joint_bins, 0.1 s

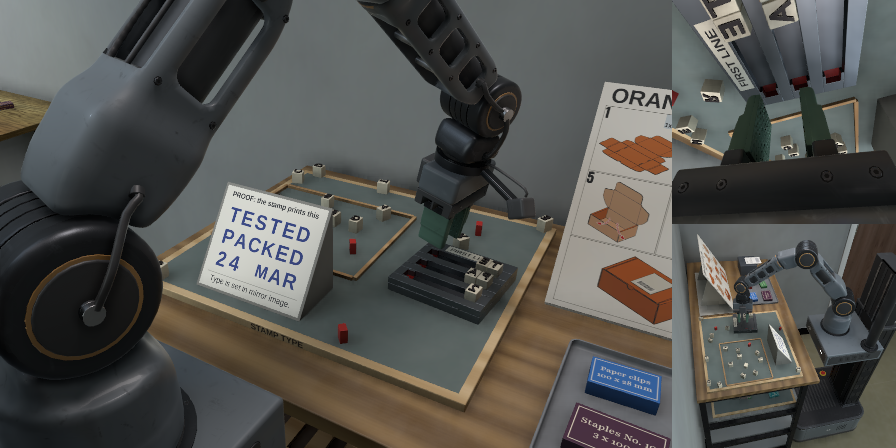R joints 17 37 95 13 51 -105, 532 -113 83, 1 18 -98, -98 17 2, 29. Torso joints 513. Base. Camera -141 -353 469, 75 45 -47, 52 -86 0

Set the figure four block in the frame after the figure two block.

117 134 117 120 131 151 79 128 128 128 128
